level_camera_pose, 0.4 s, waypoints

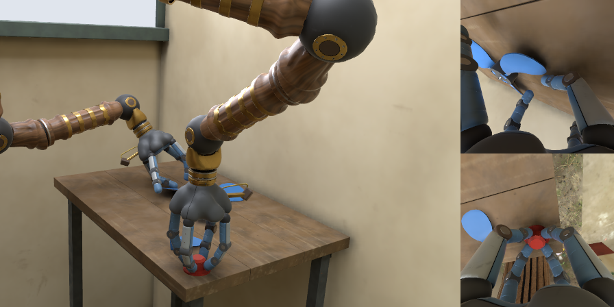R -35 524 1009, 0 100 0, -36 0 -93, 33, tips 0 -27 180, 25 0 181, 0 25 180, -26 0 180. L -125 515 1514, 64 75 -17, -73 66 19, 30, tips 0 25 179, 146 0 157, 0 -25 179, -143 0 160. Base. Camera 550, 2 27 96, 100 -7 0
R491631502500600500464500407033t500500500i500500500m500500500r500500500 L469629629564575483427566519030t500500500i500500500m500500500r500500500 B500500500

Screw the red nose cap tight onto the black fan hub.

R491629502500600500465500406014t500521488i470500480m500470481r530500482 Lt500499500r497500497
